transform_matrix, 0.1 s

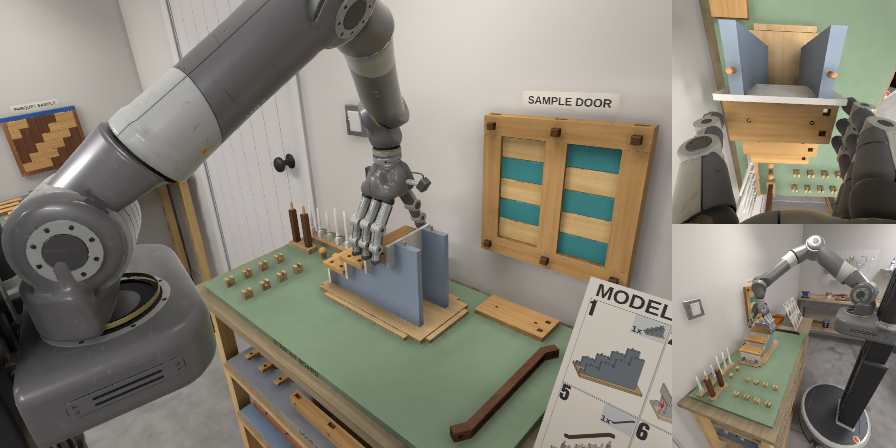R 624 187 201, 1 0 -100, -98 -18 -1, 152, tips 0 -95 175, 30 85 179, 0 85 178, -30 85 178. Base. Camera 93 -557 647, 43 81 -41, 86 -50 -11
matrix: 0.175 -0.984 0.010 0.624 -0.985 -0.175 -0.002 0.187 0.004 -0.010 -1.000 0.201; gripper: 0.152; thumb: 0.000 -0.095 0.175; index: 0.030 0.085 0.179; middle: 0.000 0.085 0.178; ring: -0.030 0.085 0.178
base: 0.000 0.000 0.000

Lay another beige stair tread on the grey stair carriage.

matrix: 0.132 -0.991 0.018 0.620 -0.991 -0.132 0.006 0.176 -0.004 -0.019 -1.000 0.231; thumb: 0.000 -0.099 0.173; index: 0.030 0.093 0.177; middle: 0.000 0.095 0.176; ring: -0.030 0.094 0.176
